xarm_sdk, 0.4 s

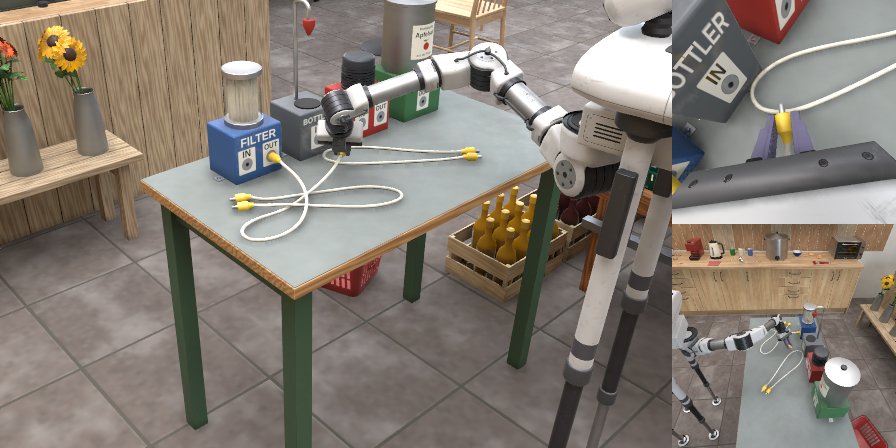R 870 13 56, 33 -52 -79, -83 -55 1, 19. Camera -201 1397 894, 53 -67 -52, -78 -63 2
arm.set_servo_cartesian([870.1, 13.2, 56.0, 179.0, -38.2, -56.0])
arm.set_gripper_position(151)

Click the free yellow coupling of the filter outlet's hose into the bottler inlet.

arm.set_servo_cartesian([875.2, 6.9, 64.1, 179.1, -38.1, -29.8])
arm.set_gripper_position(0)
